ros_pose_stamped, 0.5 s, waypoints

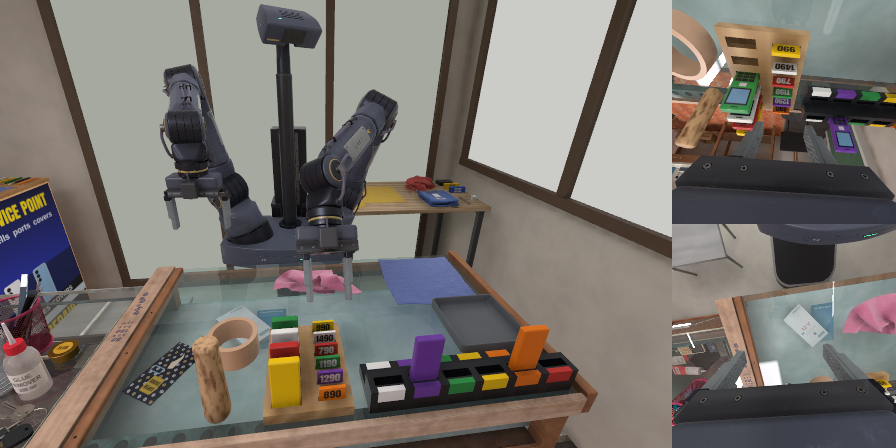R 387 -183 1101, 0 0 -100, 0 100 0, 110. L 643 112 1070, 57 3 -82, -6 100 0, 57. Base. Camera 1100 83 1405, -91 8 -40, 8 100 2
right_pose: {position: {x: 0.3867, y: -0.1826, z: 1.1012}, orientation: {x: 0.000, y: -1.000, z: 0.000, w: 0.001}}
right_gripper: {position: 0.1100}
left_pose: {position: {x: 0.6427, y: 0.1123, z: 1.0698}, orientation: {x: -0.027, y: 0.953, z: 0.009, w: 0.301}}
left_gripper: {position: 0.0575}
base: {forward: 0.0000, left: 0.0000, turn_left: 0.000}

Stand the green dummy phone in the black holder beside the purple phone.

right_pose: {position: {x: 0.3868, y: -0.1831, z: 1.1010}, orientation: {x: 0.001, y: -1.000, z: 0.000, w: 0.000}}
left_pose: {position: {x: 0.6375, y: 0.0321, z: 1.0509}, orientation: {x: -0.026, y: 0.953, z: 0.009, w: 0.301}}
